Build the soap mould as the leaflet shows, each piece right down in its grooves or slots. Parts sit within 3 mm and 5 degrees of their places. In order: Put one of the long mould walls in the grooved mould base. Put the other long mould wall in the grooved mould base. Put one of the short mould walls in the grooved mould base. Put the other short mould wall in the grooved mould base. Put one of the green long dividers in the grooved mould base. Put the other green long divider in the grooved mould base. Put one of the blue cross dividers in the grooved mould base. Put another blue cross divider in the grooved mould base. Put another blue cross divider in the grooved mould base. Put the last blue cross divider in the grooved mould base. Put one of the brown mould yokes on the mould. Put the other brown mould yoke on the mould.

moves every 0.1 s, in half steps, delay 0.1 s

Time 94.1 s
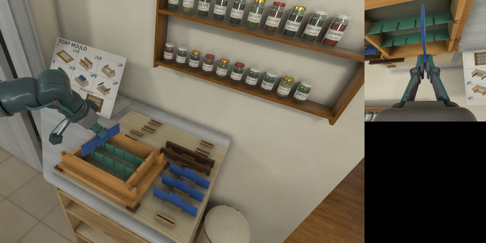C537 R445619382523588541412501547003e410572349

hold
hold
hold
hold
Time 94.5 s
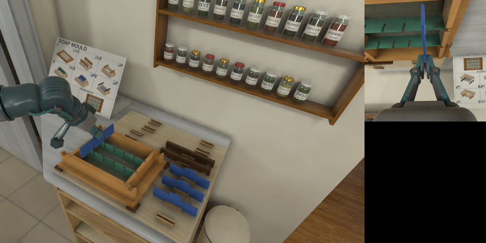C537 R443623384519588542409500542003e410574349

R500506500500500498500
R500512500
R500518500
R500522500500500498500
R500534500
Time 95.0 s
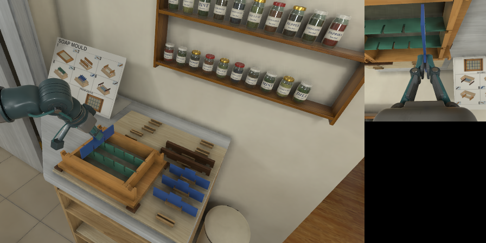C537 R443625384520588543409500542003e409576349

R500544500
R500552500
R500552500
R500546500
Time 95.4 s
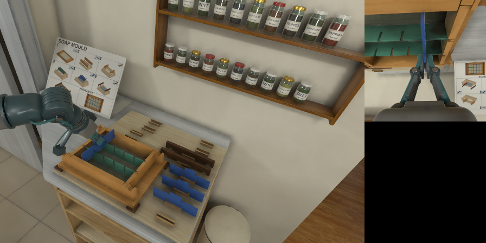C537 R443631384521588543409501542003e409581349

R500536500
R500522500
hold
hold
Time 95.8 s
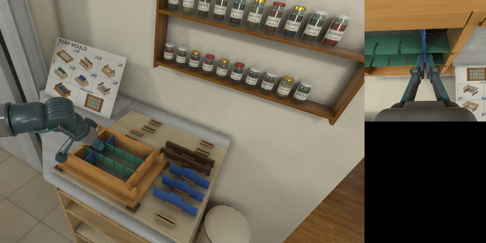C537 R443637384521588543409501542003e409586349

hold
R500504500500500500520
hold
hold
hold
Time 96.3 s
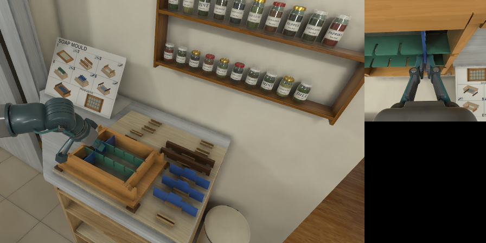C537 R443638384521588543409501542010e409587349

hold
hold
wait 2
R500474498
R507450495500504500500
